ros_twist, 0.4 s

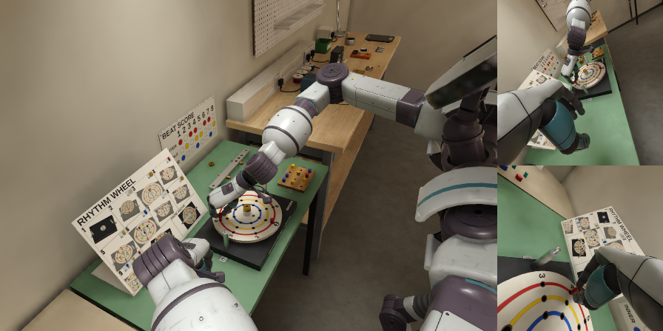R 748 67 96, 31 -17 -93, 69 72 10, 0, tips 22 44 154, 25 73 155, 8 56 79. L 598 388 215, 1 0 -100, -42 91 0, 42, tips 22 -27 153, 34 -89 154, 9 -89 154. Base. Camera 246 748 923, 39 -70 -60, -89 -46 -4

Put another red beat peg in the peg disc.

right_twist: {linear: {x: 0.001, y: 0.001, z: -0.014}, angular: {x: 0.00, y: 0.00, z: 0.00}}
right_gripper: {position: 0.000}
right_thumb: {thumb_x: 0.000, thumb_y: 0.000, thumb_z: 0.000}
right_index: {index_x: 0.000, index_y: 0.000, index_z: 0.000}
right_middle: {middle_x: 0.000, middle_y: 0.000, middle_z: 0.000}
left_twist: {linear: {x: 0.000, y: 0.000, z: 0.000}, angular: {x: 0.00, y: 0.00, z: 0.00}}
left_gripper: {position: 0.042}
left_thumb: {thumb_x: 0.000, thumb_y: 0.000, thumb_z: 0.000}
left_index: {index_x: 0.000, index_y: 0.000, index_z: 0.000}
left_middle: {middle_x: 0.000, middle_y: 0.000, middle_z: 0.000}
cmd_vel: {linear: {x: 0.000, y: 0.000}, angular: {z: 0.000}}
